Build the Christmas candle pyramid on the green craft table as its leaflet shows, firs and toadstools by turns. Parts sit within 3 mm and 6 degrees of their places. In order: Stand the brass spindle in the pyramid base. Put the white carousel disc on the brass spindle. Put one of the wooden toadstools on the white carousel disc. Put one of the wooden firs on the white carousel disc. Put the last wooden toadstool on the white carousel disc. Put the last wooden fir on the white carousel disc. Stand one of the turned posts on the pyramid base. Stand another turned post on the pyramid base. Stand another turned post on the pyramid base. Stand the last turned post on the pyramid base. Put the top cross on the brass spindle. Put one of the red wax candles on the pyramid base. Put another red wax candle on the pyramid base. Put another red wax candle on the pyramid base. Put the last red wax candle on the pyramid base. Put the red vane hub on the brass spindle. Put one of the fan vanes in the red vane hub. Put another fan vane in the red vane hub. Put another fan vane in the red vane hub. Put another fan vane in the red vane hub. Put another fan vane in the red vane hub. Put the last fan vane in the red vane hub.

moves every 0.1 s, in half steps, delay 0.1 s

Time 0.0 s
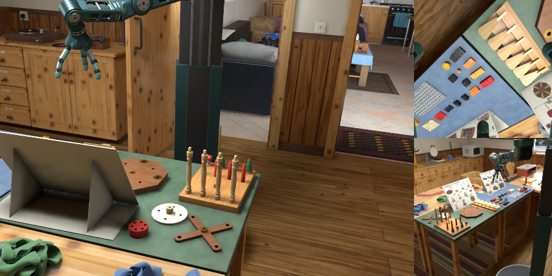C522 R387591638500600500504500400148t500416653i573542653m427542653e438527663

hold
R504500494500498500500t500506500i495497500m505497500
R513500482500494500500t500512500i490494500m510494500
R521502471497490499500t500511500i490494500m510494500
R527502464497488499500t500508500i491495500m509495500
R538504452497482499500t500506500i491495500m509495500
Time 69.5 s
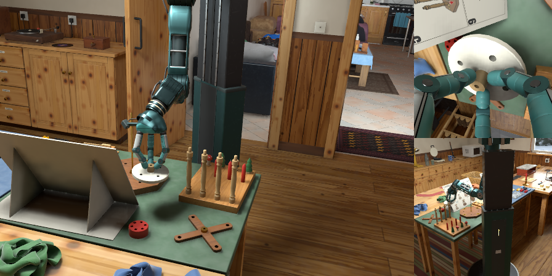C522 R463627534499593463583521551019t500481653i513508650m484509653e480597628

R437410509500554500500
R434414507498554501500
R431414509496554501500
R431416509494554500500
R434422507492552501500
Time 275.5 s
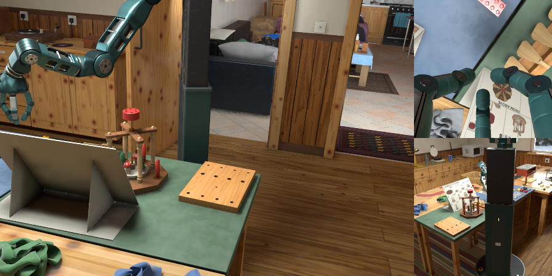C522 R352621580499600500596501472023t500480652i517510652m483510652e410580625

R589562475499534498500
R589562475499534498500
R589562475500536500500
R588562473502536499500
R587564476501534497500
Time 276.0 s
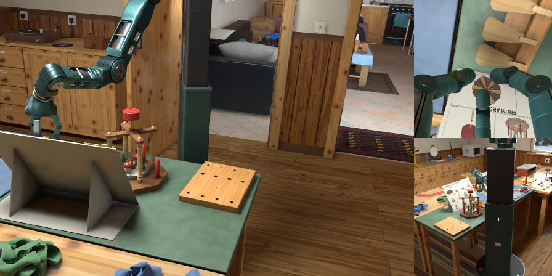C522 R376638574499600500583501444023t500480652i517510652m483510652e421583622

R581564476499530498500
R571564480500528500500
R548554486500520500500
R523542493499510498500
R507524497
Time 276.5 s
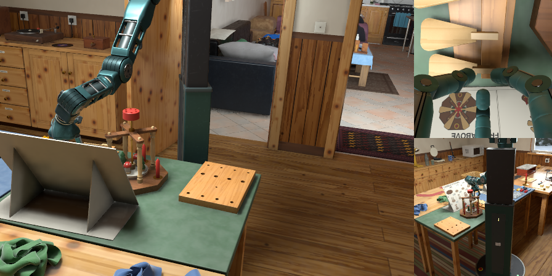C522 R391653569500600501569501428023t500480652i517510652m483510652e426580616

hold
hold
R500500500
R500504500
R500518500
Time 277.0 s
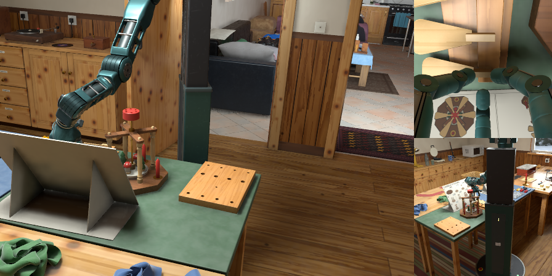C522 R391654569500600500569500428023t500480652i517510652m483510652e426580616

R499532498
R501538497498502501500
R501534497
R500522500
hold
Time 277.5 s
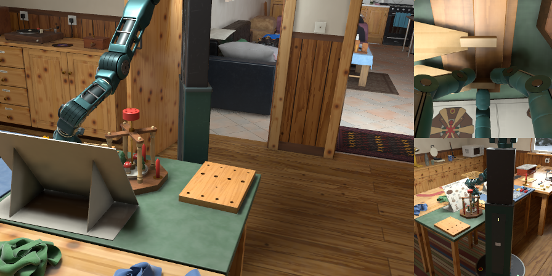C522 R391662569500600500569500427023t500480652i517510652m483510652e425576612

hold
Rt500503500i498499500m502499500
Rt500505500i496498500m504498500
Rt500505500
Rt500505500i496498500m504498500
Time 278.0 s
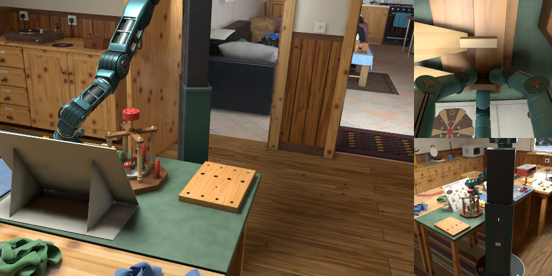C522 R391662569500600499569499427017t500484653i515508652m485508653e425576612

Rt500502500i496497500m500500499
Rt500501499i498499499m502499499
R500502500t500504498i495497497m507496497
Rt500505498i495497497m509495496
Ri495497497
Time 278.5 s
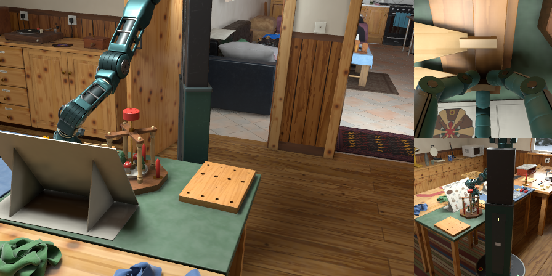C522 R391662569500600499569499427012t500487652i512507652m486508652e425576612

Rt500504498
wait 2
R500486500i496498498
R500472500
R500466500t500502499i497499499m507496497
R500470500t500501500i498500500m506496498
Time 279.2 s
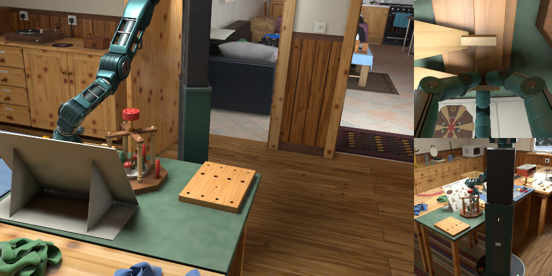C522 R391658569500600499569500427011t500488651i511506651m486508652e426579615

R501482502i498500500
Ri498500499m507495496
Ri498500499
Ri498501499
R499498498i498501499m506496497
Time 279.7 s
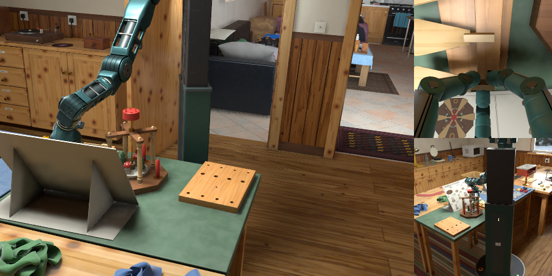C522 R391655569500600499569500427012t500487652i512507652m486508652e426580616

R500488500i498501499e499488498
R500472500i498501500e500472500
R500458500i498501500m507496497e500460500
R500450500i498501500e501458502
R501448502i498501499e501460504
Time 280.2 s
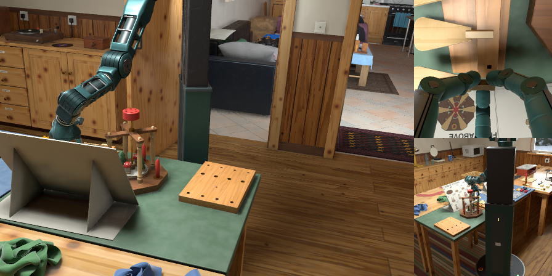C522 R391649568500600499569500427012t500487652i512507652m486508653e426573616

R501454502i498501499m507495496e501458502
R500466500i498501499e499452496
R500484500i498501500e498466494
Ri498501500m506496497e499488498
Ri498501500m506496497
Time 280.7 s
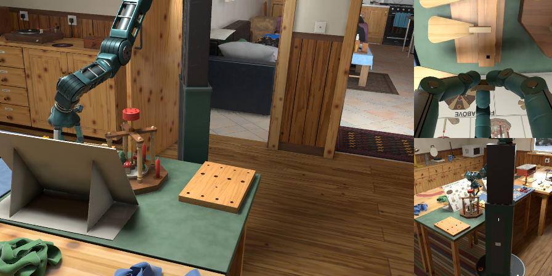C522 R391640569500600500569500427012t500487652i512507652m486508652e426564615

Ri498501500m507496497
Ri498501500
Ri498501499m507495496
R503498501500506500500i498501499m507495496
R503500503500516500500i498501499m507495496
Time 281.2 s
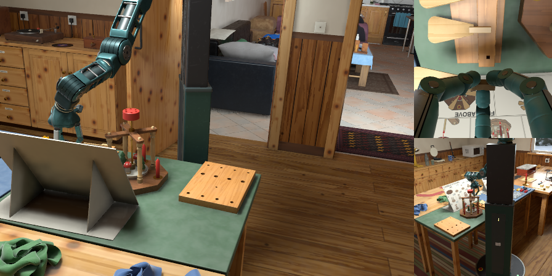C522 R391640569500600499568500427012t500487652i512507652m486508652e426564616

R507500506500528500500i498501500m506496497
R509502507500540500500i498501500m506496497
R514502508500554500500i498501500m507495497
R514500508502564499500i498501499
R514498508502568499500i497501499m508495496
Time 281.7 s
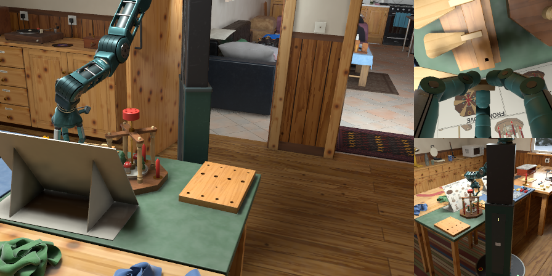C522 R394641570499600499539500408012t500487652i512507652m486508653e423560612

R511496507500570500500t499502499i497501499m508494496
R508496504500570500500t499503498i496501499m509494495
R507494502499570498500i496500498m509494495
R505490496499570498500i496501498m509494495
R502488495499570498500i496501499m509494495
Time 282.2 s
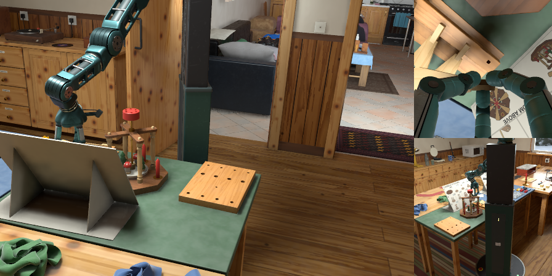C522 R397640571499600500477500403011t500488651i511507651m486508652e418555609

R500482487500570500500t499503499i496501499m509494495
R498482484502570499500t499503499i496501499m509494495
R497476475500570500500t499503499i496501499m509494495
R496472472499570498500t499503499i496501499m509494495
R496466467499570498500i496501499m509494495
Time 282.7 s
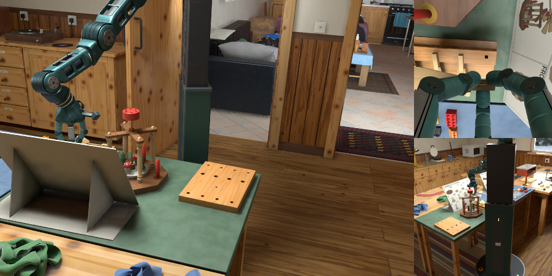C522 R396635566499600500424500435011t500488652i512507651m486508652e412551608

R499458462500570500500i496501499m509494495
R506452459500570500500i496501499m509494495
R516448458500568500500i496501499m509494495
R533444462500564500500i496501499m509494495
R550442473498556501500i496501499m509494495
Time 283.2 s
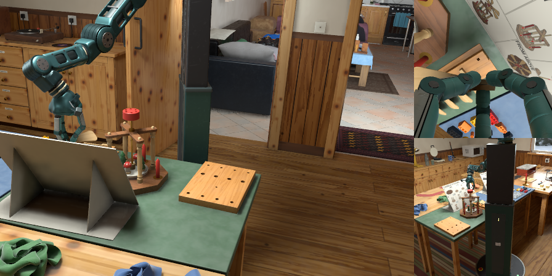C522 R398623556500600501400500492011t500488652i512507652m486508652e414555611

R572442488500546500500i496501499m509494495
R591444502500538500500i496501499m509494495
R600448516500530500500i496501499m509494495
R603454525500526500500i496501499m509494495
R602458532500522500500i496501499m509494495
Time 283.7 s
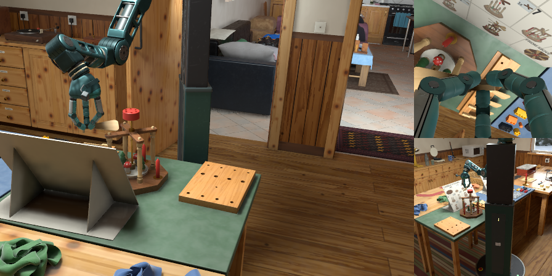C522 R419608555500600500404500528011t500488652i511507652m486508652e428568620

R599462538502522499500i496501499m509494495
R596462545502524499500i496501498m509494495
R592462553502528499500i496501498m509494495
R578466561502536499500t499502499i496501499m509494495
R559472566502544499500i496501499m509494495
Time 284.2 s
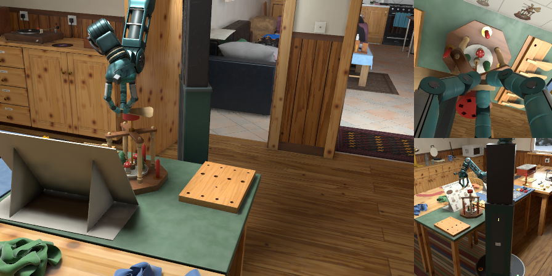C522 R445597566499600500413499550011t500488652i511507651m486508652e440577630

R533486560500544500500i496501499m509494495
R514500548500538500500i496501499m509494495
R502516529502524499500i496501499m509494495
R500526513502510499500t500501499i498501500m506496497
R499520503i498501499
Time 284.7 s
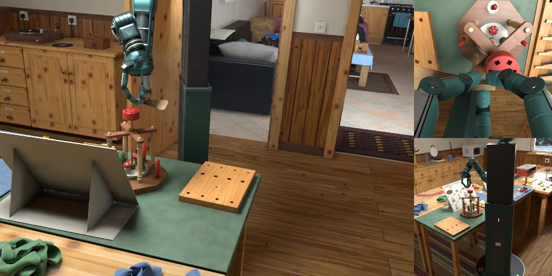C522 R451597578500600501432499574011t500488652i512507652m486508652e444581642

Ri498501499
R499500498500500500500i498501499
R500500500i498501500m507496497
Ri498501500
R498502501501500497500i498501500
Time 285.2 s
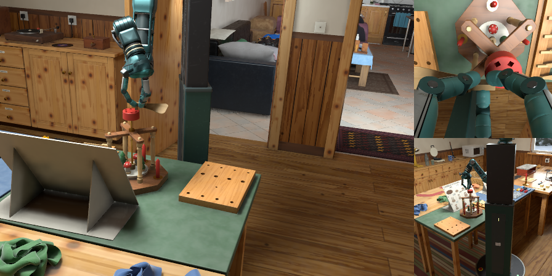C522 R451599578500600501433499574012t500487652i512507652m486508653e444582643

R498502501503500497500i498501499m507495496
R497504499502502495500i498501499m507495496
R499504498503502497500i498501499
R500504500503500497500i498501500m506496497
Ri498501500m506496497
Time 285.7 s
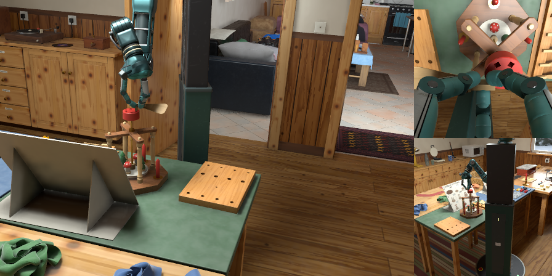C522 R451600578503600503433499575012t500487652i512507651m486508652e443581642

R498504501i498501500m507496497
R498506501i497501499
R500508500i497501499
R500506500i497501499m507495496
R500504500i498501499m507495496
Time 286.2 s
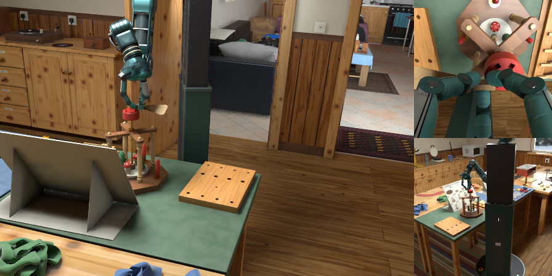C522 R451601578503600504433500574012t500487652i512507652m486508653e443582643

Ri498501499
Ri498501500m506496497
Ri498501500m506496497
Ri498501500m507496497
R500504500i497501499
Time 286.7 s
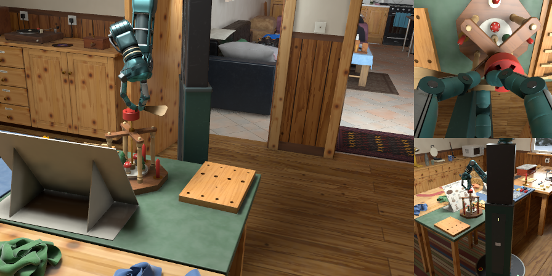C522 R450601578503600504433499574012t500487652i512507652m486508652e443582643

R500508500i497501499m507495496
R500512500500502500500i497501499m507495496
R500512500i498501500
Ri498501500m506496497
Ri498501500m506496497
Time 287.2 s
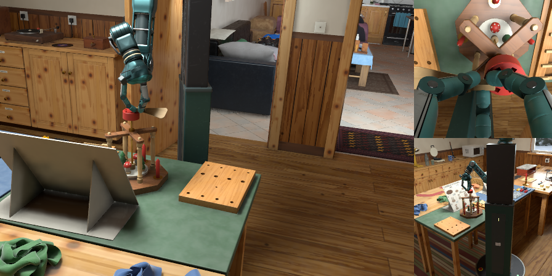C522 R450604578503600504434499575012t500487652i512507652m486508652e443582644

Ri497501499m507495497
Ri497501499
Ri498501499m506496497
Rt500501500i499500500m502499499
Rt500499500i501500500m499500500
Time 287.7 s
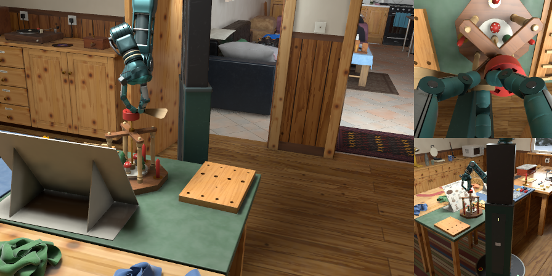C522 R450604578503600504434499575012t500487652i512507652m486508653e443582644

Ri501501500
Rt500498500i502501500m499501499
Rt500497500i503502500m498501499
Rt500497500i504502500m498501499
Rm498501500
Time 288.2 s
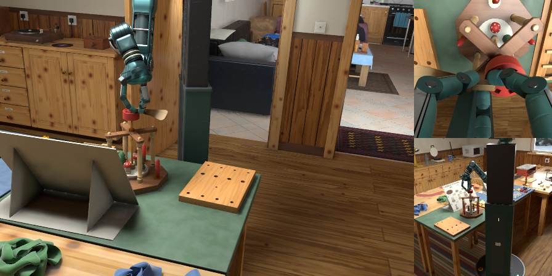C522 R451604578503600504434499575018t500484652i514508652m483510652e443582644

Rt500497500m500500501
R500498500i501501501
R500496500t500498501m501500500
R500496500
hold
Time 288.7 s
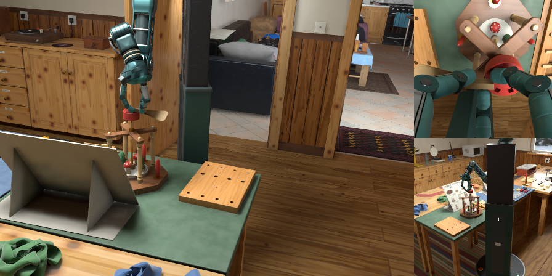C522 R451603578503600504434499575023t500481652i517510653m483510653e443582644

hold
R500482500
R497464499
R485466495500496500500
R466482489500492500500
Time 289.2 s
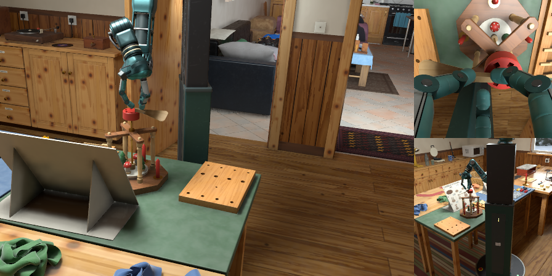C522 R449598578503600504433500574023t500481653i517510653m483510652e442581641

R440502482500486500500
R417516478498482501500
R404532476498476501500
R402544477498472501500
R405556480497470499500
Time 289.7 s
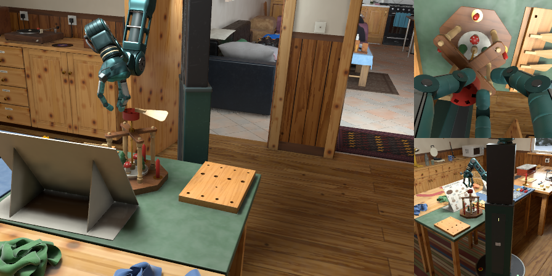C522 R429603573503600503421500561023t500481653i517510653m483510652e433578635

R409564485497468499500
R418576492498466501500
R427584499498462501500
R434592507496456501500
R441594513496450501500
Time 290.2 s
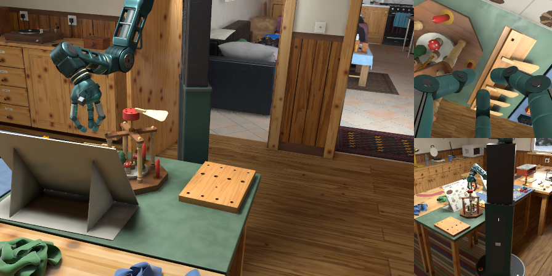C522 R408624571503600503405502532023t500481653i517510653m483510652e423574631

R450594521496442501500
R459590526498436501500
R469576531498430501500
R479558529498430501500
R485544529497430499500
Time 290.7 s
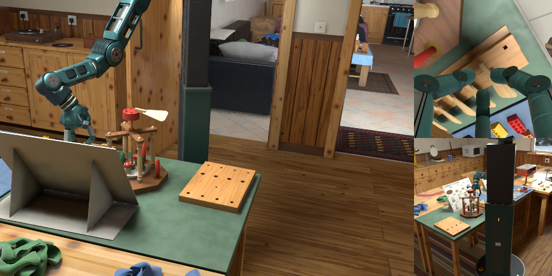C522 R398645578502600502403502475023t500481653i517510653m483510652e415567624

R489534528497430499500
R491526527498428501500
R493518522498428501500
R496514518500430500500
R497510516500430500500
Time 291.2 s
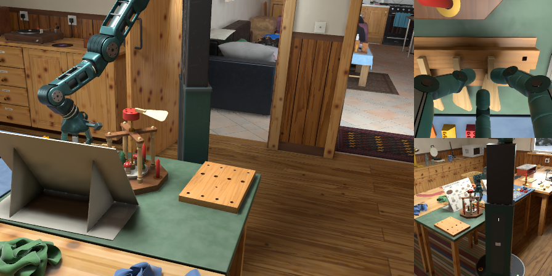C522 R395652585501600501437502422023t500481653i517510653m483510652e415563619

R498506511498430501500
R499502509498430501500
R500500506500430500500
R503498501500430500500
R500496496498430501500
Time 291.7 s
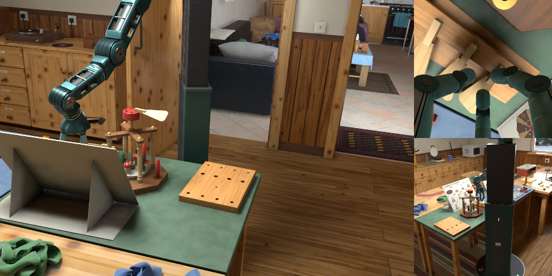C522 R395652587501600501496501400023t500481653i517510653m483510652e421568622

R501494491498432501500
R501494487499432503500
R501496487499432503500
R501500487500436500500
R501502487500446500500
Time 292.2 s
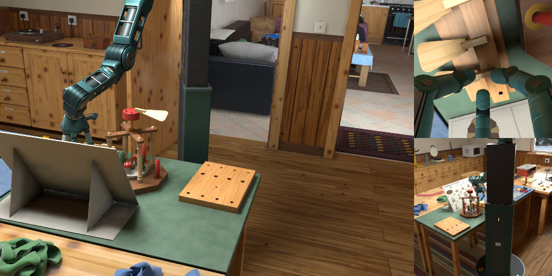C522 R395651584501600500554500416023t500481653i517510653m483510652e428573626

R502510489498462501500
R502518493498478501500
R501516497
hold
hold
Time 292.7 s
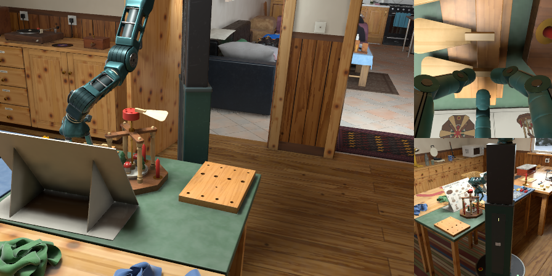C522 R395654582500600500569500428023t500481653i517510653m483510652e430573627

hold
R500518500
R498534501
R498540501
R499534498501500502500
R500520500
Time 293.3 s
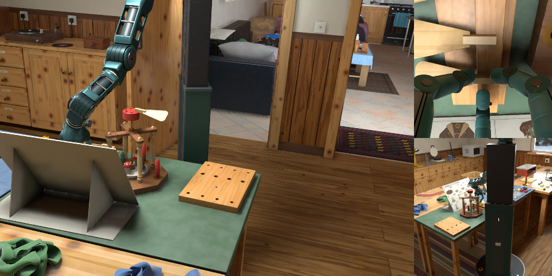C522 R395661582500600500569500428023t500481653i517510653m483510652e428570622

hold
hold
Rt500503500i498499500m502499500
Rt500505500i496498500m504498500
Rt500506500i496498500m504498500
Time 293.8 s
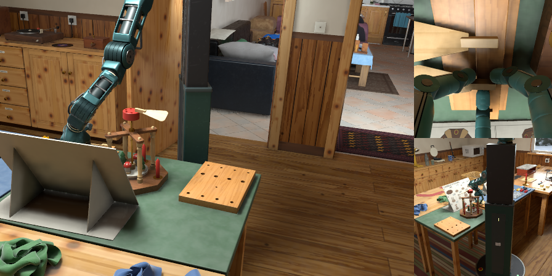C522 R395662582500600500569500428020t500482653i516509652m484509652e428569621

Rt500506500i496498500m504498500
Rt500501499i499499499m501499499
Rt500503498i495497497m506497497
Rt500504497i493496496m509495495
Ri494497497
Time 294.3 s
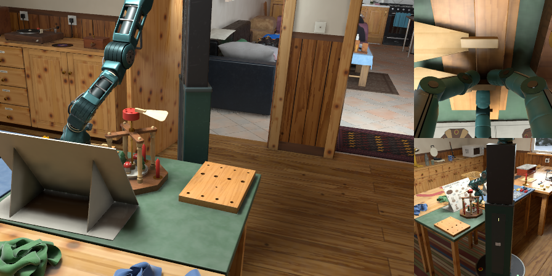C522 R395662582500600500569500428013t500487652i512507652m486508652e428569621

Rm507496497
Ri496498499
Ri496499499
R500498500
R500482500t500501500i498500499m506497498
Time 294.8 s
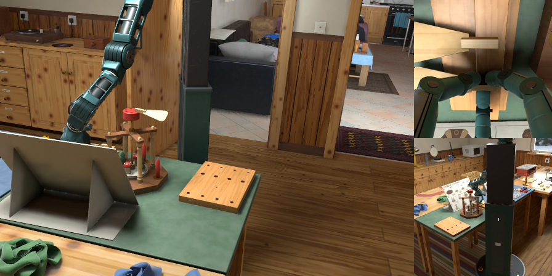C522 R395662582500600500569500428011t500488651i511506651m486508652e428569622

R499462498i498500499
R506444498500494500500i498501499m507496496
R512434498500482500500t500502499i498500499m508495496
R525426497500464500500t500503499i497500499
R534420494501446502500i496500498
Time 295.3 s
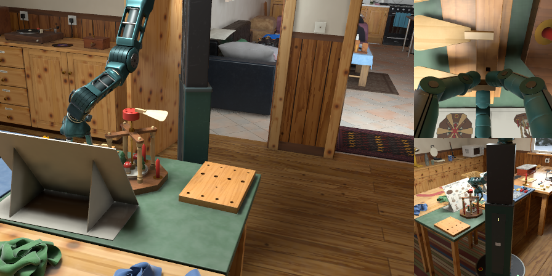C522 R397650581500600500575500434011t500488652i511506651m486508652e433576631

R541418491503436501500i496500498m508495496
R543422490503434501500i496500499
R545424490503434501500i496500499
R545426490503432501500i496500499m508495496
R545426490500432500500i496501499m508495496
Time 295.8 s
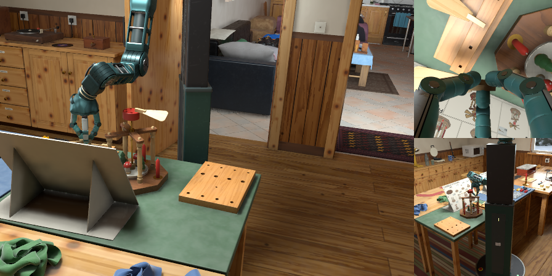C522 R408629579498600501599502484011t500488652i511506651m486508652e440581640

R547426489500432500500i496501499m508495496
R548428486502434499500i496501499m508495496
R552430485503434501500i496501499m508495496
R554432484503434501500i496501499m508495496
R557436487502434499500t499502499i496501499m508495496
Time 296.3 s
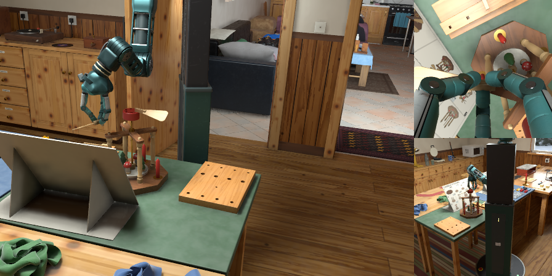C522 R420610576497600500590503544011t500488652i511506652m486508652e444581642

R562442490502434499500t499502499i496501499m508495496
R567448492504434499500t499502499i496501499m508494496
R569456496504436500500t499502499i496502499
R566468499503440501500t499502499i496502499
R556486501502452499500i497502499m507495496
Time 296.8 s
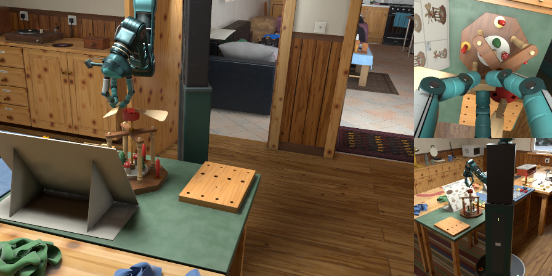C522 R437596573495600501550501586011t500488652i511506652m486508652e447580639

R541502502501466497500i497501499m508495496
R524516502501482497500i497502499m507495496
R509522501t500501499i498502499m506496497
R501518502500498500500i498502499m506496497
Ri498502500m506496497
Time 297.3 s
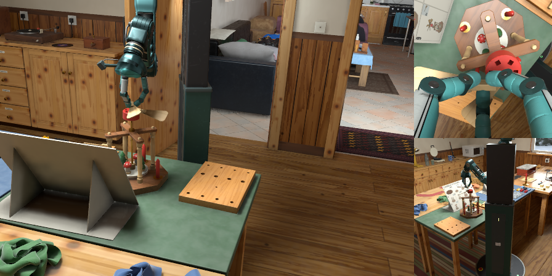C522 R445598574496600501531500595011t500488652i511506651m486508652e448581642

R500502500i498502500m507495497
Ri498501500
R500500500499502498500i498501499m507495496
R500500500499502496500i498501499m507496496
R499502503498500494500i498501500
